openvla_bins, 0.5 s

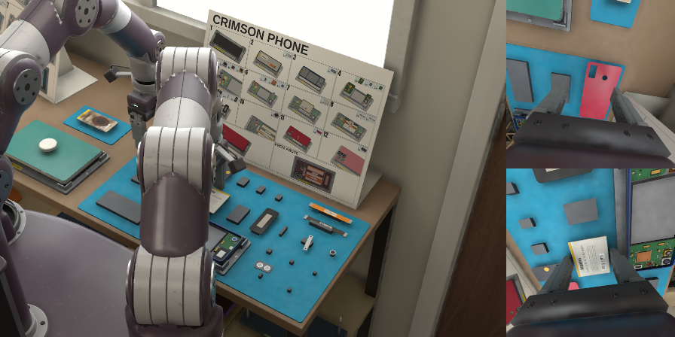R -94 52 1495, -1 74 67, -53 56 -63, 70. L -211 -74 1563, -1 74 67, 54 -56 62, 78. Base. Camera 1066, 1 -74 -67

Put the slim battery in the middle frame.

128 128 128 129 128 128 174 128 128 128 128 128 128 212 128 128 128
